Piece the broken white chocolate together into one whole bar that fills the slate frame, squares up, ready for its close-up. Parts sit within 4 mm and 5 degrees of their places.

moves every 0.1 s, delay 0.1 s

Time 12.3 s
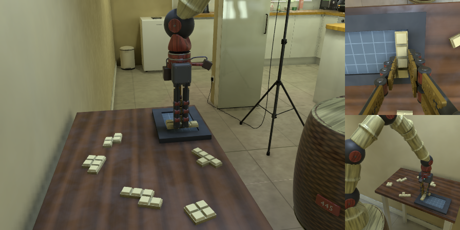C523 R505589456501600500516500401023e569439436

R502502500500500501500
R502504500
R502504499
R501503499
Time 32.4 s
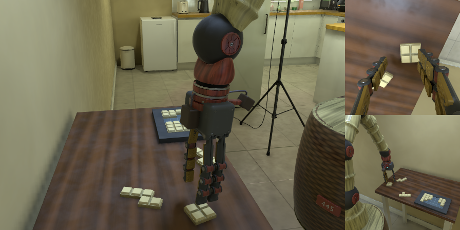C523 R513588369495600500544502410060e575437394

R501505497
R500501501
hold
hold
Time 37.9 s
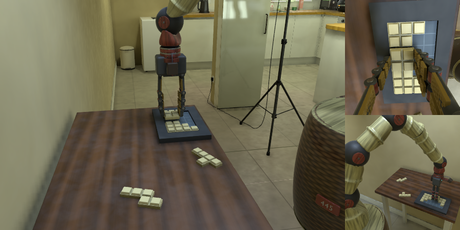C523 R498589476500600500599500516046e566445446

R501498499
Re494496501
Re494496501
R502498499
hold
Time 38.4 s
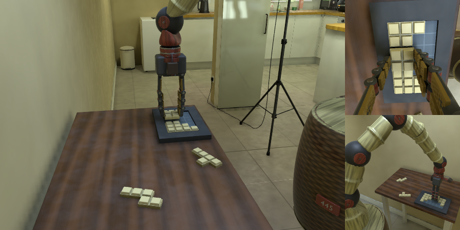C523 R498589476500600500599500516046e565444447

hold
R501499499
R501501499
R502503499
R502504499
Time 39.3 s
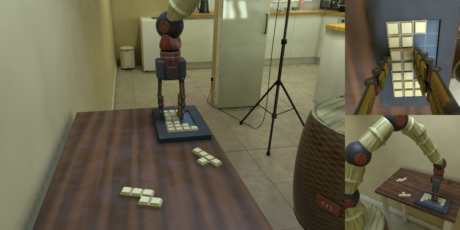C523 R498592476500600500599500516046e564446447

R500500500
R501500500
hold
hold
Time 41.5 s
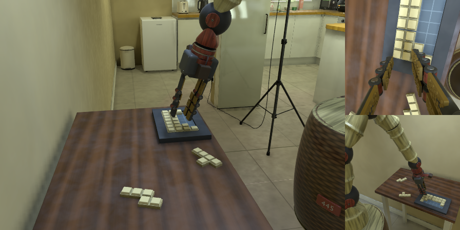C523 R508582449469595508588525540036e588430428

R521507452498488489500
R520510455497489485500
R518512459497490484500
R514513469497492485500
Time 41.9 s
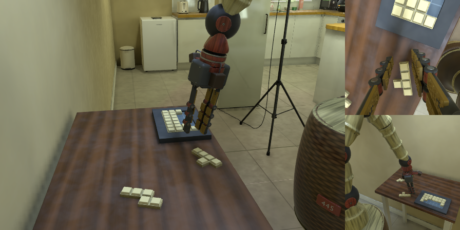C523 R517585429484599503584512554036e584430421

R510512480498495487500
R506509491498497492500
R503505497
R502501500499500499500
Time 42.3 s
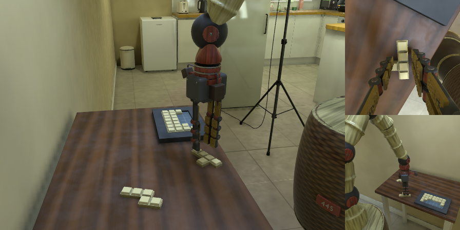C523 R520591422499600500580500559036e578434420

hold
hold
R500503500
R500508500
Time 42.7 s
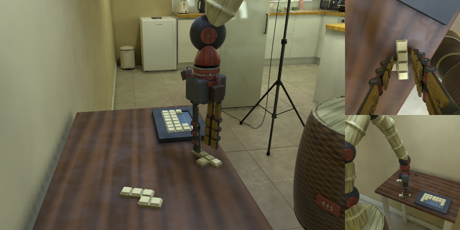C523 R520591422500600500581500559036e577434420

R501510500
R501509500
R502506500
R502503500500500500478
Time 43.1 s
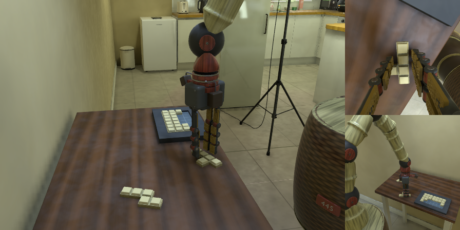C523 R520596422500600500581500559036e573437420

hold
hold
hold
hold
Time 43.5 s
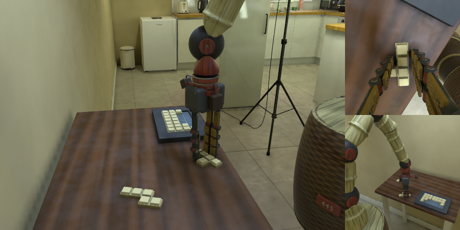C523 R520597422500600500581500559032e573437420

hold
hold
hold
R501497500
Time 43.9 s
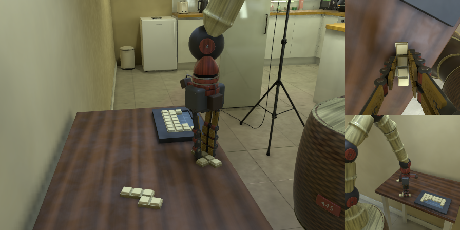C523 R520597422500600500581500559023e573437420

R501490500
R502482501
R501479506500502500500
R500479514500504500500
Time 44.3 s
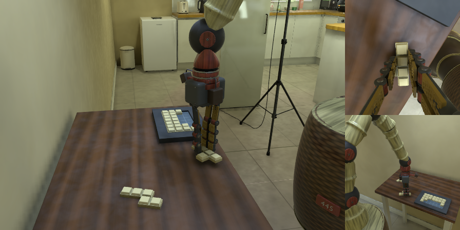C523 R520591423500600500581500558023e577434421

R497482529500507500500
R495485542500511500500
R495489551501514500500
R494493556501515500500
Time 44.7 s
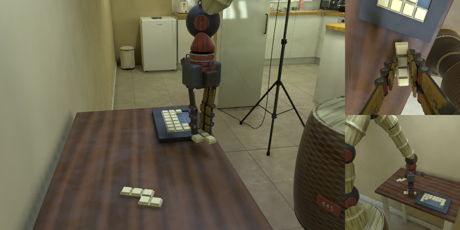C523 R518585440500600499589501545023e580432428

R494498557501515500500
R495502556501514500500
R495505552502513500500
R496506546502512500500
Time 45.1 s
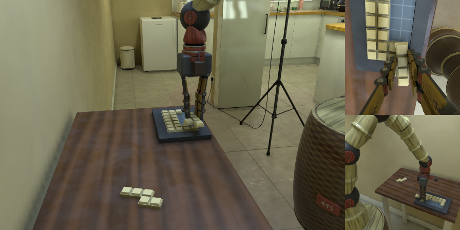C523 R514586465500600499597500525023e577436440

R497507533501509500500
R499507520501506500500
R500505509
R501503502
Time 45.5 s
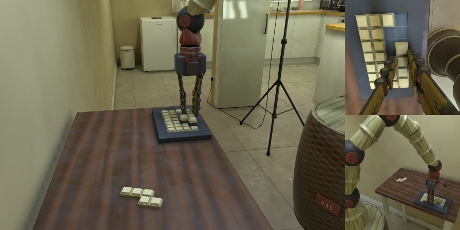C523 R513589475500600500599500516023e574439446

hold
hold
hold
R501499500
R501502500
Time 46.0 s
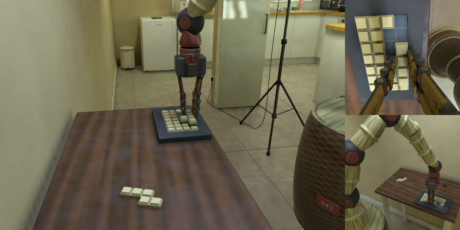C523 R513590475500600500599500516023e573440446

R502504500
R502504500
R501503499
R501502499
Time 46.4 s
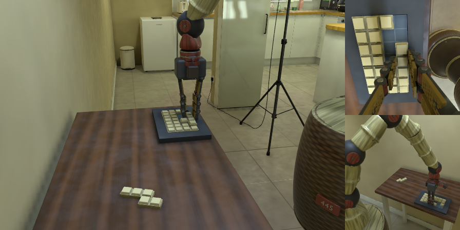C523 R513592475500600500599500516023e572441446

R502501498
R503500498
R502500499
hold
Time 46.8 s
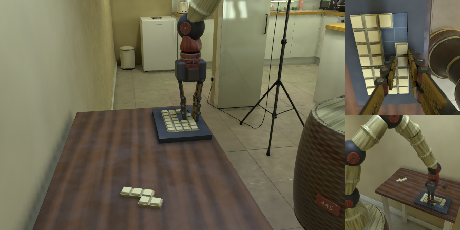C523 R513593475500600500599500516023e572441446

hold
R501499500500500500510
R501499500500500500506
hold
hold
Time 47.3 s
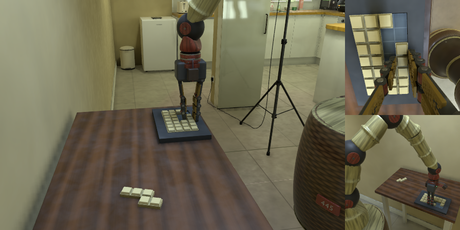C523 R513593475501600500599499516023e572442446

hold
R502499499
hold
R502493499
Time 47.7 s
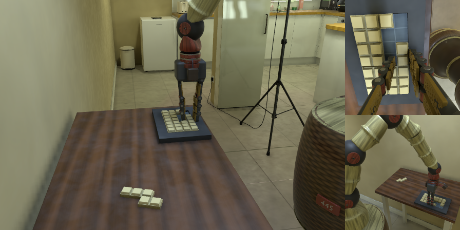C523 R513593475500600500599500516028e572441446

R502486499500500501532
R499481495502503505500
R497480487504507510500
R493482473503514513500
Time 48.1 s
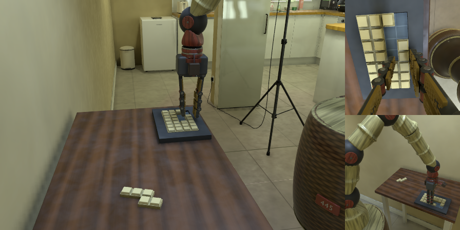C523 R512587472493600503599507511031e578436442

R489484462501522515500
R486488453498526516500
R484490449495528516500
R484493447491529512500
